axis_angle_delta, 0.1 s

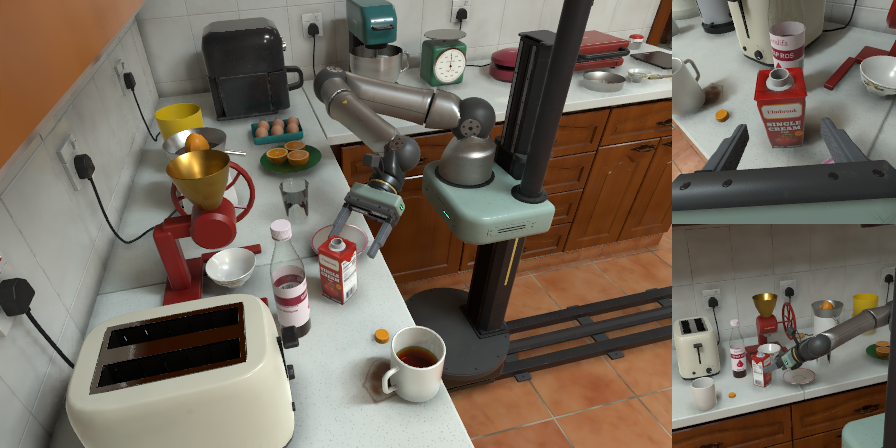R 451 322 93, 65 57 -50, 66 -75 0, 83. Camera 610 975 635, -15 -79 -59, -97 22 -5

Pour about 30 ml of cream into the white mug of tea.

position: 1.3 1.0 -0.8; rotation: 0.00 0.00 1.00 0.5; gripper: 8.0
